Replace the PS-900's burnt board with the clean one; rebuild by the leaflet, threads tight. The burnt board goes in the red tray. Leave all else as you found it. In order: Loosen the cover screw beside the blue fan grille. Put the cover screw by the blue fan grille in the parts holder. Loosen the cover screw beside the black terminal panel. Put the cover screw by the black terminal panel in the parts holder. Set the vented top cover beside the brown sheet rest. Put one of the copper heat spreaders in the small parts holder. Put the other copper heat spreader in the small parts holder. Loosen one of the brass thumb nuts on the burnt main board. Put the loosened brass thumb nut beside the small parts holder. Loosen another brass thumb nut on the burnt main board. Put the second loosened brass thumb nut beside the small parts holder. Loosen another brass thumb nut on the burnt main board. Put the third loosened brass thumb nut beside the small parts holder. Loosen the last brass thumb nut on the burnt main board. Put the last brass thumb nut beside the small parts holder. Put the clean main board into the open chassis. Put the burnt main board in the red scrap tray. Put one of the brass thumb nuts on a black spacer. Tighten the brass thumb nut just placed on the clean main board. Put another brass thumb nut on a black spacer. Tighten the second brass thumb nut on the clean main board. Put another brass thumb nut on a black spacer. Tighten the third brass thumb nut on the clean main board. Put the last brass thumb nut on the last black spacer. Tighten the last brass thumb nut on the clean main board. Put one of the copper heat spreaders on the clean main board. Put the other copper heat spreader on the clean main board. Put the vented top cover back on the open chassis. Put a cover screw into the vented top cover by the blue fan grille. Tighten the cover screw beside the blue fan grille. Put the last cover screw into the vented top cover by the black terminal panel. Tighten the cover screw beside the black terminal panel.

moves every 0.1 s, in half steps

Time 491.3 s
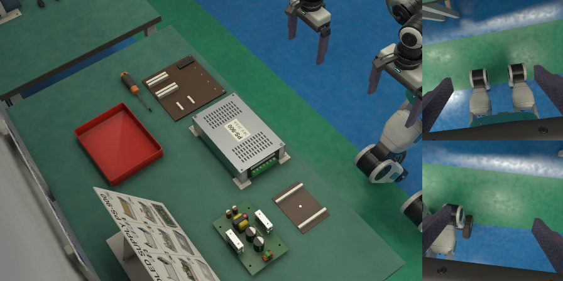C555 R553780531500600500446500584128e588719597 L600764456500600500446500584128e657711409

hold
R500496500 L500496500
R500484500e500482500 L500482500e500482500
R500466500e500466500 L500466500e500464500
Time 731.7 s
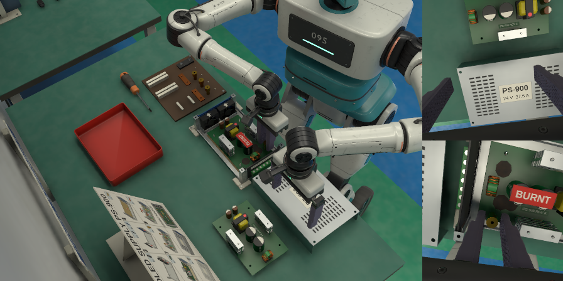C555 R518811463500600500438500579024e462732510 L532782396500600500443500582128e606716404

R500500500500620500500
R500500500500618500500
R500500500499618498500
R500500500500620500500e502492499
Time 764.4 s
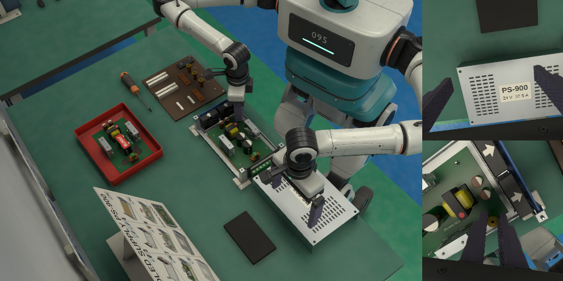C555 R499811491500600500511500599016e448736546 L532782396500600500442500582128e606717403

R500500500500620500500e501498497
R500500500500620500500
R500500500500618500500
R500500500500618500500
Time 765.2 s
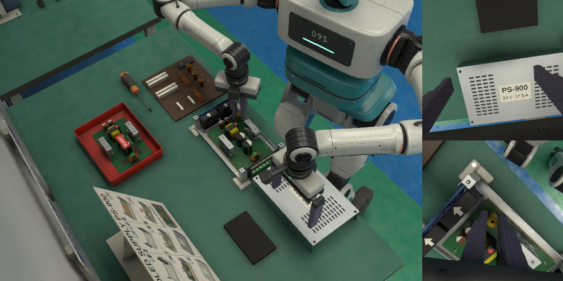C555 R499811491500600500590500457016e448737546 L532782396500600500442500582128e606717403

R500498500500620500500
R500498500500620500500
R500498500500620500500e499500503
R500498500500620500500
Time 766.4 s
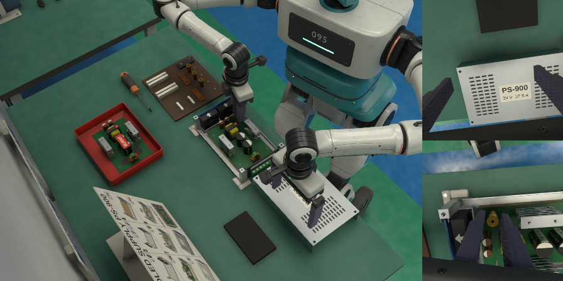C555 R499811491500600500548500412024e448737546 L532782396500600500442500582128e606717403

R500500500500380500500e500494500
R500500500500380500500
R500500500500380500500
R500500500500382500500e500496500
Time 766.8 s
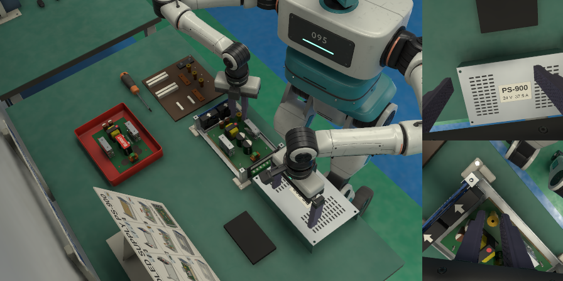C555 R498811491500600500599500483024e448737546 L532782396500600500442500582128e606717403

R500500500500382500500
R500500500500380500500
R500500500500380500500e499496503
R500500500500382500500
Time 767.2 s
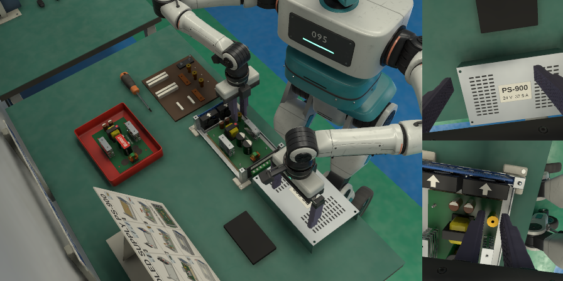C555 R499811491500600500582500558024e448736546 L532782396500600500442500582128e606717403

R500500500500382500500
R500500500500380500500
R500500500500380500500e499494503
R500500500500382500500
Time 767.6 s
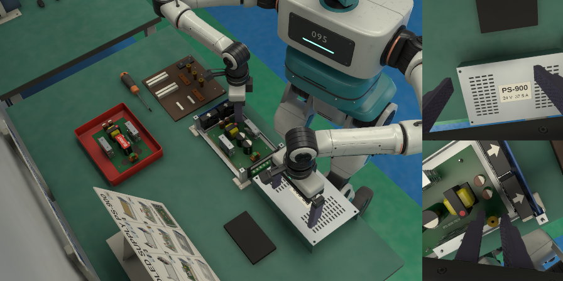C555 R499811491500600499494501600024e448735547 L532782396500600500442500582128e606717403

R500500500500382500500
R500500500500382500500
R500500500501380502500e500494496
R500500500501380502500
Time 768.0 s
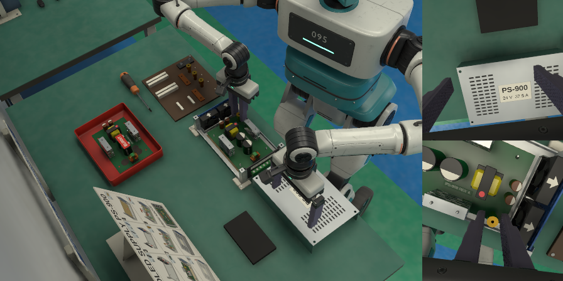C555 R499811491500600499426501567024e448735547 L532782396500600500442500582128e606717403

R500500500500382500500
R500500500500382500500
R500500500500380500500e500494500
R500500500500388500476
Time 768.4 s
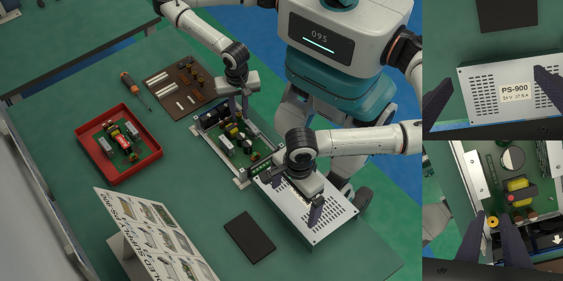C555 R499811491500600500401500483024e448735547 L532782396500600500442500582128e606717403

R500500500501430502500
hold
R500500500500496500500
hold
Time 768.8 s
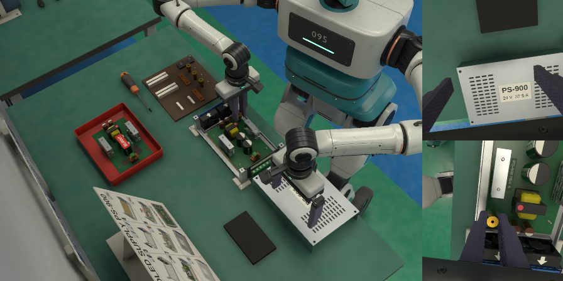C555 R499811491500600500417500444017e448734546 L532782396500600500442500582128e606717403

hold
hold
hold
R500500500500550500500
R500500500500600500500e500498500
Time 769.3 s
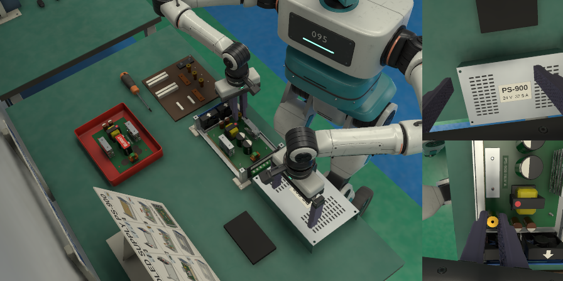C555 R499811491500600500406500467017e448735546 L532782396500600500442500582128e606717403

R500500500500618500500
R500500500500618500500
R500500500500618500500
R500500500500620500500e500498500
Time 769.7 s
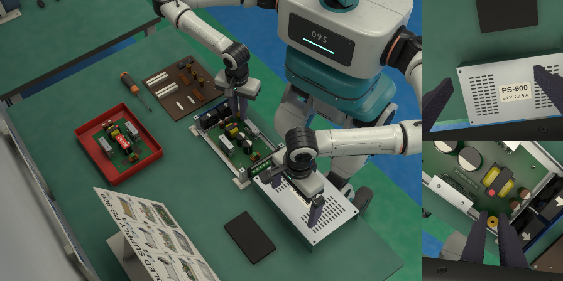C555 R499811491500600500415500552017e448735546 L532782396500600500442500582128e606717403

R500500500500620500500
R500500500500620500500
R500500500500620500500
R500500500500618500500e499498503
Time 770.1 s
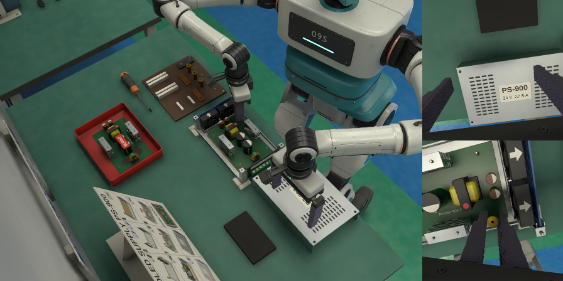C555 R499811491500600500489500599017e448736546 L532782396500600500442500582128e606717403

R500500500500618500500
R500500500500620500500
R500498500500620500500
R500498500500620500500e500496500
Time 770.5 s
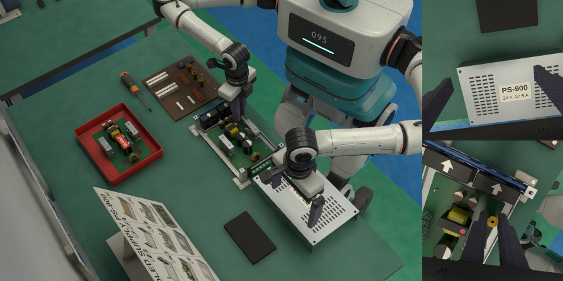C555 R499811491500600500562500578017e448736546 L532782396500600500442500582128e606717403

R500498500500618500500
R500498500500618500500
R500498500500620500500
R500498500500620500500e500500500
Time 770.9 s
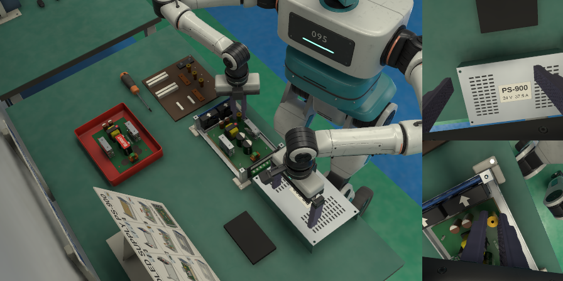C555 R499811491500600500600500500017e448737547 L532782396500600500442500582128e606717403

R500498500500620500500
R500498500500620500500
R500498500500618500500e500496500
R500498500500618500500
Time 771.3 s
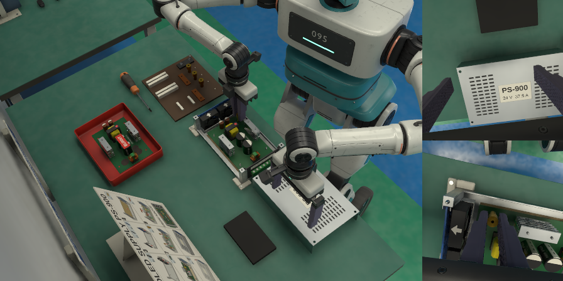C555 R499811491500600500562500422017e448737546 L532782396500600500442500582128e606717403

R500498500500620500500
R500498500500620500500
R500498500500620500500e500498500
R500498500500602500510
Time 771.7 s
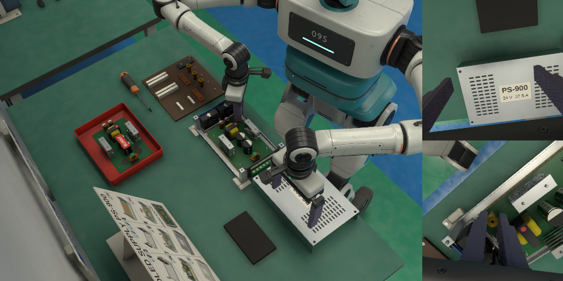C555 R499811491500600500468500405017e448737546 L532782396500600500442500582128e606717403

R500498500500520500507
R500498500500430500500
R500498500500388500500
R500500500500380500500e499494503
